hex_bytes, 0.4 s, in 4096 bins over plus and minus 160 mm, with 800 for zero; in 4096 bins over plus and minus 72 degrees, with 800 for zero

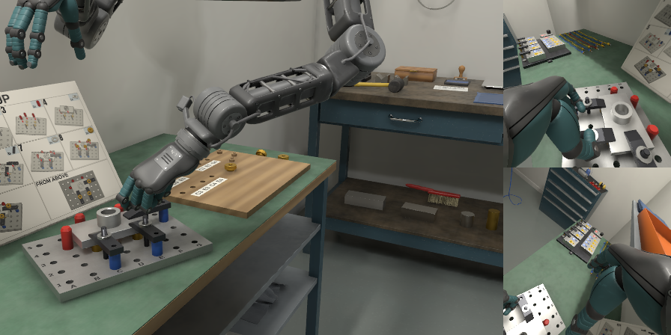R -317 101 850, 0 100 0, -38 0 -93, 96, tips 15 -12 123, 21 106 124, 4 106 125, -13 107 122. L -193 367 863, -32 89 32, 66 -4 75, 19, tips 17 -23 106, 17 -71 108, 6 -44 74, -10 -40 66. Base. Camera 471, 0 32 95, 100 -1 0

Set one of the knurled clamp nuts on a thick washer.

8008008008008008000008008008008008008008008008008008008008008008008008008006AB80892F8DC8116A28DB7F26C0A2A800800800800800800
